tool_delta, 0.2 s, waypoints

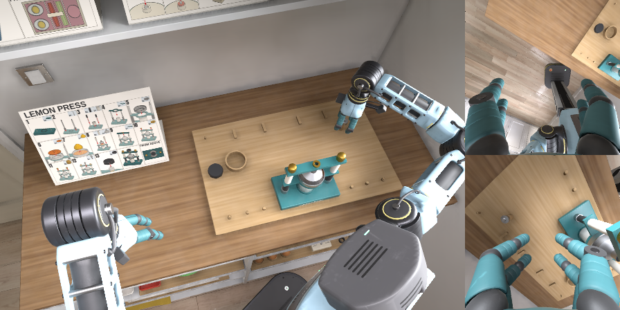R 368 965 622, 0 100 -2, -36 -2 -93, 37, tips 18 -27 131, 19 27 131, -19 27 131, -19 -26 131. L -202 660 138, 0 100 0, 72 0 69, 112, tips 19 66 131, 19 -66 131, -19 -66 131, -19 66 131. Base. Camera 2047, 0 89 46, 100 0 0

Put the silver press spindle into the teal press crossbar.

R506432559502501383501t500500500i500499500m500500500r500500500 L500500500 B500501500
